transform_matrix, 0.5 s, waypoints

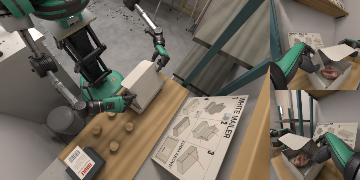R 588 -111 154, 7 81 -58, 79 30 53, 29, tips 14 17 124, 15 78 125, 6 44 68, -10 40 61, -21 40 55. L 581 102 152, 22 -80 -56, -83 15 -53, 24, tips 14 -20 124, 16 -75 125, 6 -44 68, -10 -40 61, -21 -40 55. Base. Camera 751 -286 715, -26 34 -90, 75 66 4
right matrix: -0.606 0.792 0.075 0.588 0.495 0.302 0.815 -0.111 0.623 0.530 -0.575 0.154; gripper: 0.029; thumb: 0.014 0.017 0.124; index: 0.015 0.078 0.125; middle: 0.006 0.044 0.068; ring: -0.010 0.040 0.061; little: -0.021 0.040 0.055
left matrix: -0.510 -0.833 0.215 0.581 -0.582 0.150 -0.800 0.102 0.634 -0.533 -0.561 0.152; gripper: 0.024; thumb: 0.014 -0.020 0.124; index: 0.016 -0.075 0.125; middle: 0.006 -0.044 0.068; ring: -0.010 -0.040 0.061; little: -0.021 -0.040 0.055
base: 0.000 0.000 0.000

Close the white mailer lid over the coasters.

right matrix: -0.604 0.794 0.071 0.578 0.493 0.303 0.816 -0.112 0.626 0.528 -0.574 0.138; gripper: 0.009; thumb: 0.016 0.023 0.124; index: 0.016 0.070 0.125; middle: 0.006 0.044 0.067; ring: -0.011 0.042 0.059; little: -0.021 0.041 0.054
left matrix: -0.510 -0.833 0.215 0.572 -0.582 0.150 -0.799 0.101 0.633 -0.533 -0.561 0.136; gripper: 0.019; thumb: 0.015 -0.023 0.124; index: 0.016 -0.071 0.125; middle: 0.006 -0.044 0.067; ring: -0.010 -0.041 0.060; little: -0.021 -0.041 0.054
